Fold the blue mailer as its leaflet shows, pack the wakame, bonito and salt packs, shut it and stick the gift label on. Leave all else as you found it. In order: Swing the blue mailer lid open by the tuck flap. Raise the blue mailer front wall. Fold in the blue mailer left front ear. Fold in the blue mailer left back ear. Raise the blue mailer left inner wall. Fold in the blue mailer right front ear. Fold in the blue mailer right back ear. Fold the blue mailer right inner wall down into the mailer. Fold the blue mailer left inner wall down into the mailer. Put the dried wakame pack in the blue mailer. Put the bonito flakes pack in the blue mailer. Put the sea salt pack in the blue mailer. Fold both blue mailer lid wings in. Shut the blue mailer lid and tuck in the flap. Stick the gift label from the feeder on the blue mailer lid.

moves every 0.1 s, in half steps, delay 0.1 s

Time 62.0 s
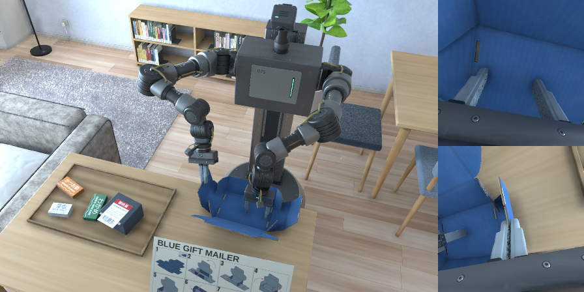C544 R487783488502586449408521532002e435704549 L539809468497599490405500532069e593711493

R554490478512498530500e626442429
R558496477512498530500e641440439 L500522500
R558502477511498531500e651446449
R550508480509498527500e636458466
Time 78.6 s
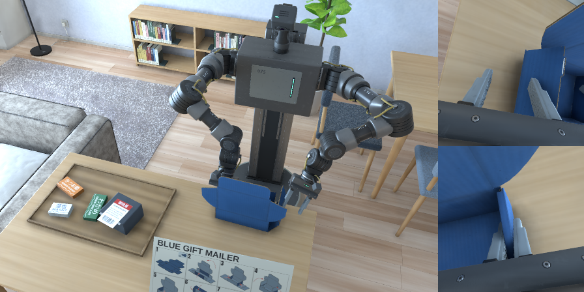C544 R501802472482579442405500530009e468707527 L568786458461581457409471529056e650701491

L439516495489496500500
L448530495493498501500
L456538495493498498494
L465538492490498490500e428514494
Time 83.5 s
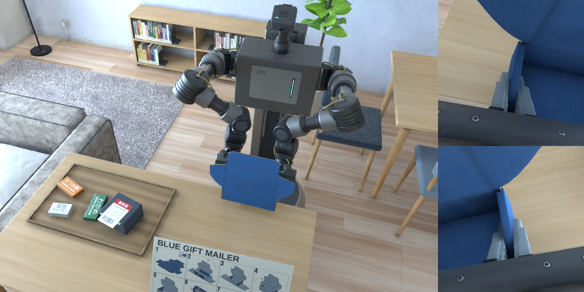C544 R507790487483578440404499527009e473696528 L557791473484579441404500527009e609696491

B500500483
B500500477
L500502500 B500500470
B500500463
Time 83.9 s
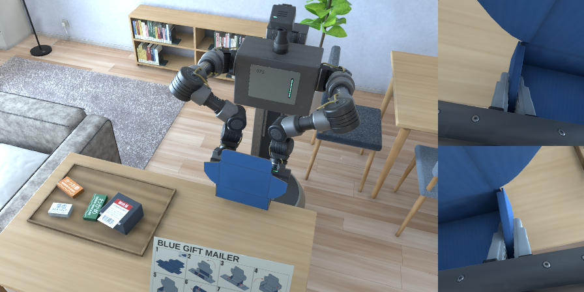C544 R500790491479578441405499532009e469696532 L550791474480579442405500532009e604696489

R499498504 L499502501 B500500457
B500500451
B500500446
B500500440
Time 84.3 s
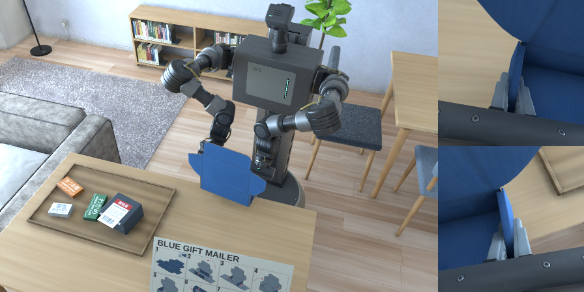C544 R484790501472578445410499545009e459696545 L531791478473579445410500544009e588697486

R500498503500500497500 B500500436
L500500500 B500500430
B500500428
B500500423
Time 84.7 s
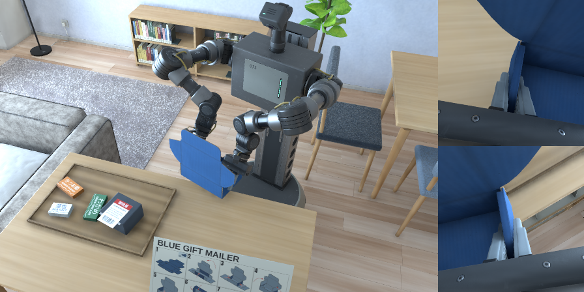C544 R464790520462578451421499561009e448696567 L505791488463579451421500561009e563697485

B500500420
B500500418
B500500416
B500500414
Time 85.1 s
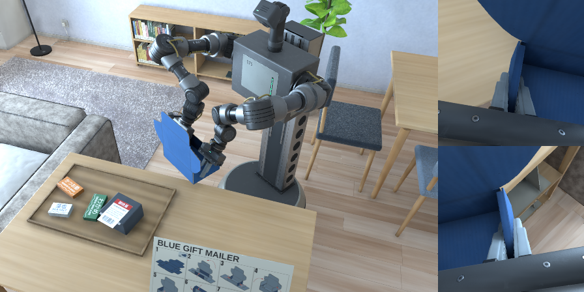C544 R444790548451578461437499578009e440696596 L477791507452579462437500578009e533697490

B500500413
R501498501 L499500499 B500500412
B500500414
B500500415
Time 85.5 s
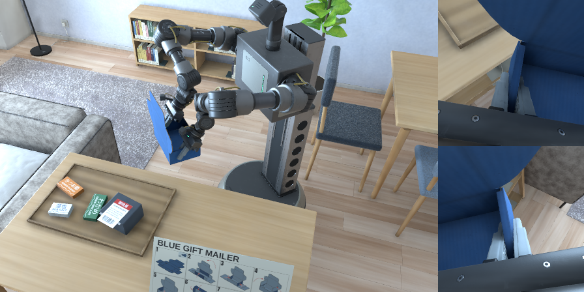C544 R431790582443578475460499591009e440696630 L453791534444579475459500591009e503697503

L501502499 B500500416
B500500417
B500500420
B500500423
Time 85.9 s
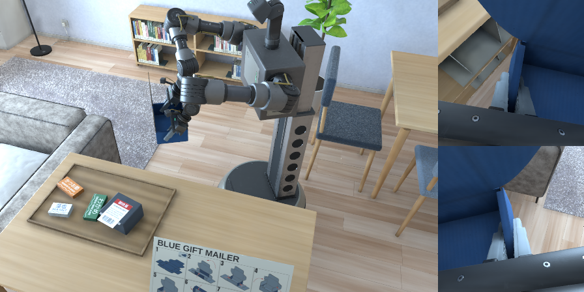C544 R427790617439578490483499599009e448696661 L436791565440579489483500598009e477697523

B500500426
L500500497 B500500430
B500500435
B500500439
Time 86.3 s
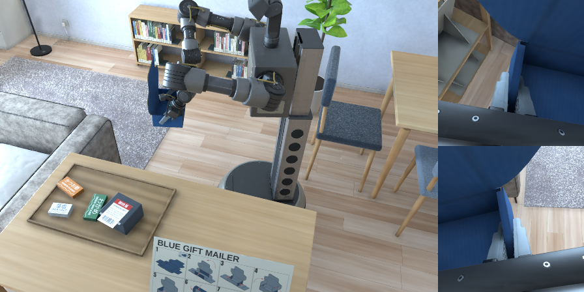C544 R431790647438578503505499600009e461696686 L429791594439579503504500600009e459697545

R501498499 B500500446
L500502497499500501500 B500500450
B500500456
L500500497 B500500462
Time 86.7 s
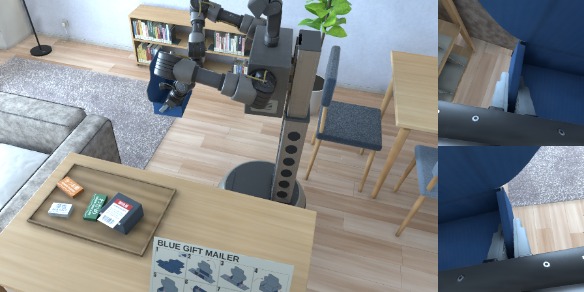C544 R438790668439578513520499598009e474696703 L427791617440579512520500598009e449697564

B500500469
R500498497 B500500476
L499502496 B500500483
L499502496 B500500489
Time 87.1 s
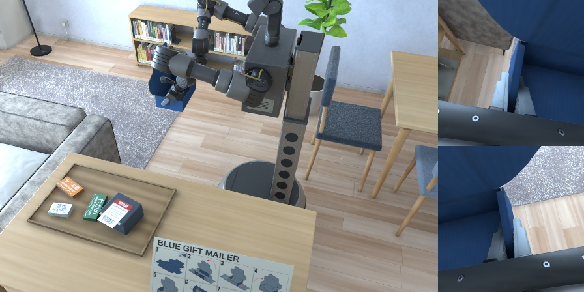C544 R443790679440578518528499596009e483696712 L428791629441579517528500596009e445697576

hold
B501500503
R501498499 B503500511
B505500518
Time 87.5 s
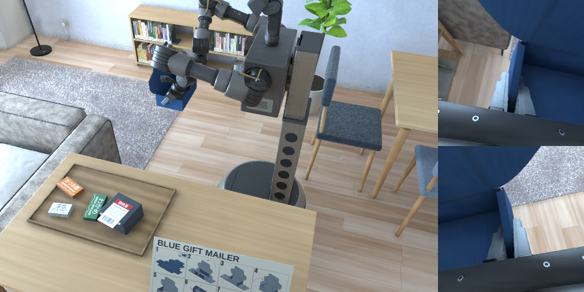C544 R443790680441578519529499596009e485696714 L428791630441579518529500596009e444697578

B506500524
R500500497 L499502496 B507500531
B509500537
R500498497 B511501543
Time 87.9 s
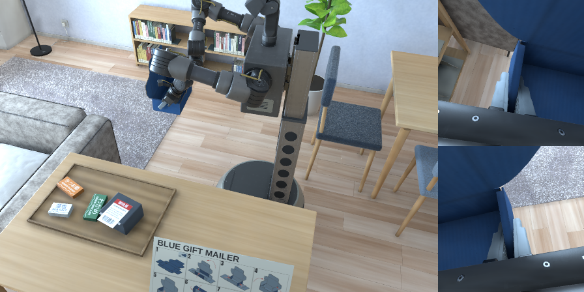C544 R436790671439578514522499598009e476696708 L425791619440579513521500598009e445697570

R499498499499498499500 B512501548
L497502497499500501500 B514501553
R501498499 B515501558
B516501563
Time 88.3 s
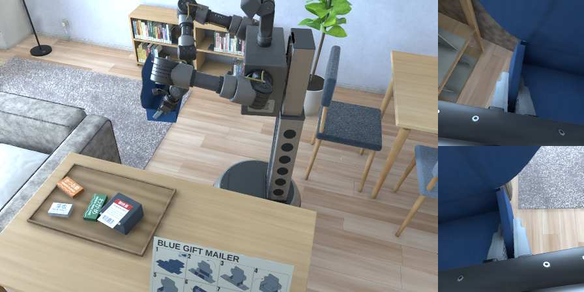C544 R423790651438578505506499600009e459696695 L420791599439579504506500600009e447697554

B517501568
L500500497 B519501573
B520502576
B520502579
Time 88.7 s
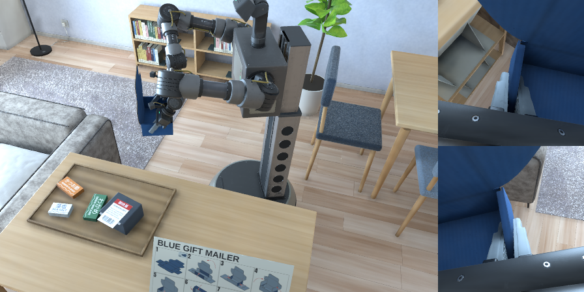C544 R412790622438578492486499599009e438696673 L419791570439579492486500599009e454697532

R501498499 B520502581
B521502583
B522502584
L500500497 B522502585
